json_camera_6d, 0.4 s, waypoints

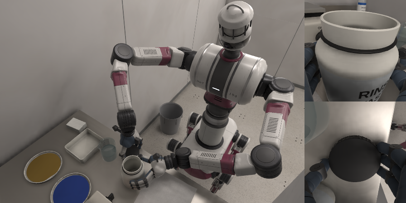R -107 244 1029, 0 73 68, 52 -58 63, 82, tips 0 -51 145, 23 42 147, 0 48 146, -23 43 147. L -85 306 901, -97 25 -6, -22 -66 72, 94, tips 0 58 145, 23 -53 146, 0 -54 147, -23 -54 147. Camera 896, 0 -73 -68
{"right": {"position": [-0.107, 0.244, 1.029], "rotation": [-0.853, -0.354, 0.382, 0.521, -0.581, 0.625], "gripper": 0.082, "thumb": [0.000, -0.051, 0.145], "index": [0.023, 0.042, 0.147], "middle": [0.000, 0.048, 0.146], "ring": [-0.023, 0.043, 0.147]}, "left": {"position": [-0.085, 0.306, 0.901], "rotation": [-0.136, -0.707, -0.694, -0.218, -0.662, 0.717], "gripper": 0.094, "thumb": [0.000, 0.058, 0.145], "index": [0.023, -0.053, 0.146], "middle": [0.000, -0.054, 0.147], "ring": [-0.023, -0.054, 0.147]}}

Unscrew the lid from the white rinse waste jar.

{"right": {"position": [-0.107, 0.231, 1.017], "rotation": [-0.855, -0.356, 0.376, 0.518, -0.575, 0.634], "gripper": 0.093, "thumb": [0.000, -0.056, 0.145], "index": [0.023, 0.055, 0.147], "middle": [0.000, 0.053, 0.147], "ring": [-0.023, 0.056, 0.147]}, "left": {"position": [-0.072, 0.301, 0.902], "rotation": [-0.138, -0.708, -0.693, -0.218, -0.661, 0.718], "gripper": 0.120, "thumb": [0.000, 0.071, 0.145], "index": [0.023, -0.068, 0.146], "middle": [0.000, -0.069, 0.147], "ring": [-0.023, -0.069, 0.147]}}
